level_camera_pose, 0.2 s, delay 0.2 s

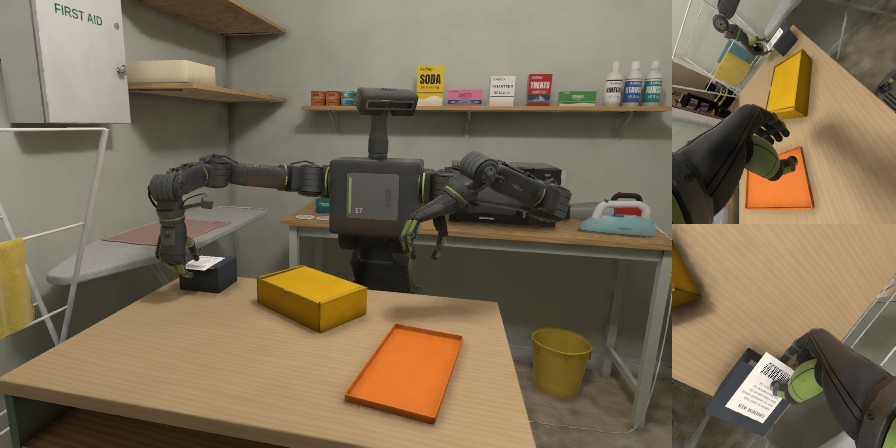R -370 363 1128, 17 71 69, -16 71 -69, 19, tips 15 23 124, 15 70 126, 6 43 74, -10 40 66, -21 39 59. L 203 284 987, -4 98 -17, 98 1 -18, 33, tips 15 -23 124, 21 -71 125, 4 -71 125, -13 -72 122, -28 -74 109. Base. Camera 445, 0 21 98, 100 -1 0
R407591532517571569484571431019t500500500i500500500m500500500r500500500l500500500 L551571497496598483598501482033t500500500i500500500m500500500r500500500l500500500 B500500500

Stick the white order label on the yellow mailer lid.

R407591532517571569484571431009t500507500i500491500l500500499
